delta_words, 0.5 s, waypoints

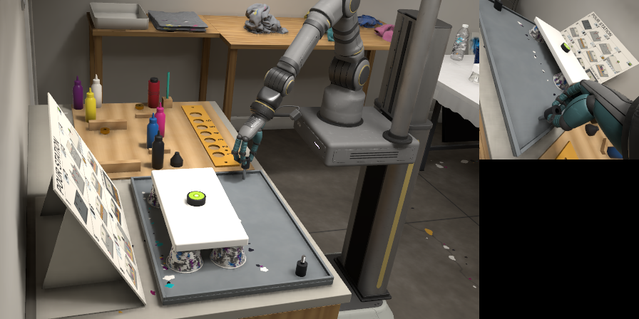R 85 668 1325, 0 100 -3, -70 -2 -71, 14, tips 13 26 104, 18 52 105, 3 52 105. Base. Camera 741, 5 45 89, 100 -10 0

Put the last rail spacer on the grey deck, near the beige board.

R down 34 close 14t501513496i499491497m500495498 B500500500
